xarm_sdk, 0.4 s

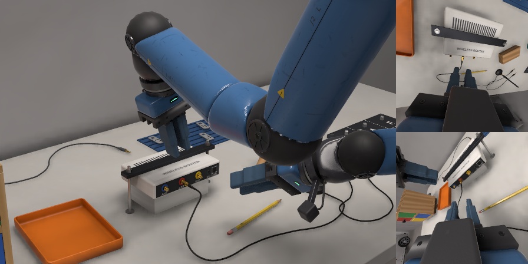R 438 78 104, 79 41 -45, 3 -77 -64, 22. L 547 141 154, 1 -28 -96, 3 -96 28, 16. Camera -246 748 611, 71 -59 -39, -63 -78 3
right.set_servo_cartesian([438.4, 78.1, 104.2, -125.0, -38.3, -39.4])
right.set_gripper_position(203)
left.set_servo_cartesian([546.7, 140.9, 154.4, 163.8, 0.0, 1.9])
left.set_gripper_position(144)

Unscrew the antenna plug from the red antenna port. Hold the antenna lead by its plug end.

right.set_servo_cartesian([451.1, 85.0, 95.8, -125.0, -38.3, -39.4])
left.set_servo_cartesian([546.3, 125.9, 142.0, 171.5, 0.3, 1.9])
